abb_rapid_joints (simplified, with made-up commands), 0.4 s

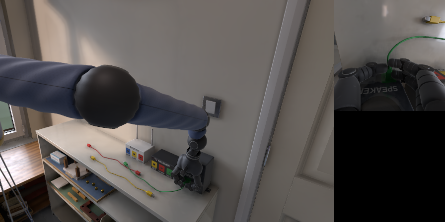R joints 96 70 -119 84 -62 14 5, 709 -668 32, 5 18 -98, -17 97 17, 3, tips 0 -15 159, 15 6 159, -15 14 160. Torso joints 741. Camera 112 -1080 652, 69 64 -34, 69 -72 6
MoveAbsJ [96.1,70.4,-118.9,84.0,-61.6,13.5,5.1], v10, fine, tool0;
g_MoveTo 2.8;
Set_thumb [0.0,-15.5,159.0];
Set_index [15.2,5.8,159.2];
Set_middle [-15.2,13.8,160.1];
Set_torso [741.3];

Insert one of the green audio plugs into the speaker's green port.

MoveAbsJ [95.6,70.1,-118.5,83.5,-61.6,13.7,5.0], v10, fine, tool0;
g_MoveTo 0.0;
Set_thumb [0.0,8.4,141.1];
Set_index [15.2,-12.9,146.6];
Set_middle [-15.2,-7.1,147.3];
